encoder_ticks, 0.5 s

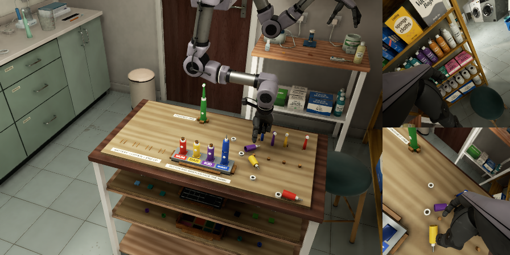R joints -16 -1 105 7 -91 -93, 261 -280 118, 0 -48 -88, -5 88 -48, 26, tips 15 18 125, 23 74 126, 5 44 74, -11 40 66, -27 38 60. L joints 24 2 120 2 -107 1, 520 279 461, 0 0 -100, -100 0 0, 96, tips 15 12 123, 26 -105 124, 5 -106 125, -16 -106 122, -40 -102 103. Torso joints 781. Base. Camera 389 -1403 953, -28 77 -58, 94 35 0
1867,2033,3238,2129,1015,992,26,15,18,125,23,74,126,5,44,74,-11,40,66,-27,38,60,2324,2071,3411,2072,830,2060,96,15,12,123,26,-105,124,5,-106,125,-16,-106,122,-40,-102,103,781,0,0,2048

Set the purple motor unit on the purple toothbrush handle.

1942,2061,3113,2287,899,843,26,15,18,125,23,75,126,5,43,74,-11,40,67,-27,38,60,2324,2072,3412,2072,829,2060,96,15,12,123,26,-105,124,5,-106,125,-16,-106,122,-40,-102,103,781,0,0,2048
